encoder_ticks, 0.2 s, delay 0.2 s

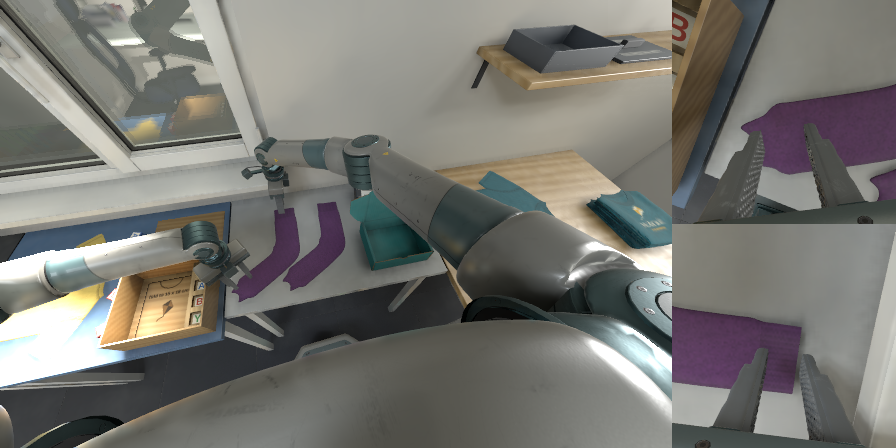R joints 72 -3 -98 44 -95 69 -39, 715 49 44, 0 7 -100, 100 -7 0, 33. L joints 63 46 -98 120 59 -77 109, 447 211 44, 0 0 -100, 50 -87 0, 41. Torso joints 793. Base. Head -15 56. Camera 125 -16 746, 54 -15 -83, -26 -97 0
2868,2019,930,2543,970,2831,1609,33,2759,2569,938,3412,2719,1174,3290,41,793,0,0,2048,1876,2686

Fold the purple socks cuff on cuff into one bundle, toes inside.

2865,2063,911,2661,943,2820,1702,41,2756,2570,920,3419,2704,1185,3291,41,794,0,0,2048,1876,2686
